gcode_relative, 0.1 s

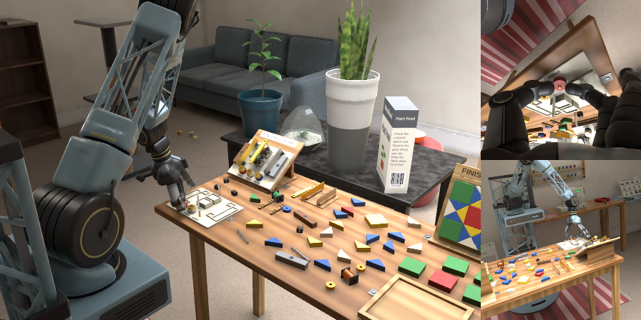R 546 333 24, 24 -16 -96, 64 76 4, 17, tips 0 -23 158, 30 110 167, 0 17 160, -30 111 168. Base. Camera -212 -713 754, 64 65 -41, 71 -71 -2

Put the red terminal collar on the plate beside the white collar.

G91 G1 X-0.1 Y0.0 Z-1.1 A0.0 B0.0 C0.0 S2.3
